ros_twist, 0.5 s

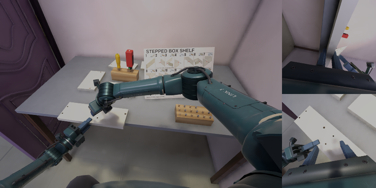R 584 -6 87, 48 22 -85, 42 -91 0, 70. L 593 62 9, 62 -79 0, 0 0 100, 18. Base. Head -22 42. Camera 107 -31 579, 69 -28 -67, -37 -93 0

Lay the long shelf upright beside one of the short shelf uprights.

right_twist: {linear: {x: 0.000, y: 0.000, z: 0.000}, angular: {x: 0.00, y: 0.00, z: 0.00}}
right_gripper: {position: 0.070}
left_twist: {linear: {x: 0.000, y: 0.001, z: 0.093}, angular: {x: 0.00, y: 0.00, z: 0.00}}
left_gripper: {position: 0.000}
cmd_vel: {linear: {x: 0.000, y: 0.000}, angular: {z: 0.000}}
head: {pan: 0.00, tilt: 0.00}
